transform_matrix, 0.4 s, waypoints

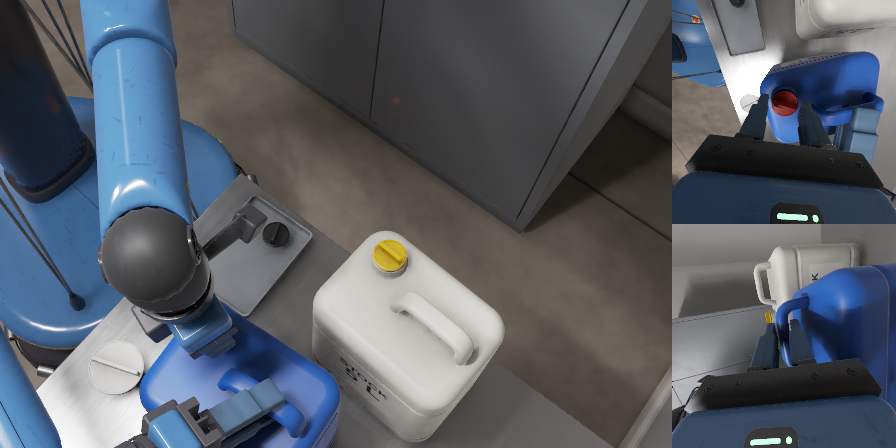R 697 -154 245, 19 93 -32, 6 -33 -94, 19. L 598 -138 249, 3 11 -99, 97 -24 1, 42. Camera 867 -272 1135, -26 32 -91, 73 68 3
right matrix: 0.980 0.057 0.191 0.697 -0.162 -0.333 0.929 -0.154 0.116 -0.941 -0.317 0.245; gripper: 0.019
left matrix: 0.235 0.972 0.032 0.598 0.965 -0.237 0.108 -0.138 0.113 0.006 -0.994 0.249; gripper: 0.042

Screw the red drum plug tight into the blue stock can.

right matrix: 0.980 0.056 0.193 0.698 -0.163 -0.341 0.926 -0.154 0.118 -0.938 -0.325 0.242; gripper: 0.013
left matrix: -0.606 0.796 -0.015 0.599 0.795 0.606 0.025 -0.137 0.029 0.003 -1.000 0.248
